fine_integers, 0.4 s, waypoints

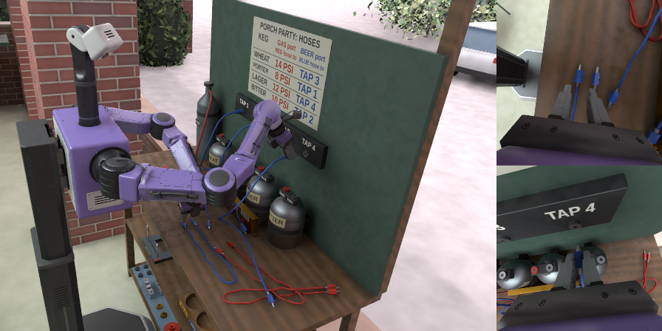R 680 -238 360, 57 0 -82, 0 -100 0, 18. L 362 -72 68, 2 42 -91, 100 -6 0, 31. Base. Camera -166 -1292 984, 48 75 -45, 86 -50 8
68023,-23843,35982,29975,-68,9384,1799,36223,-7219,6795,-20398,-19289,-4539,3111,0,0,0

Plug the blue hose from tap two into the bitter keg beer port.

68218,-23946,35947,29960,-126,9436,0,36180,-7234,6824,-20418,-19305,-4542,3111,-5,-1,3
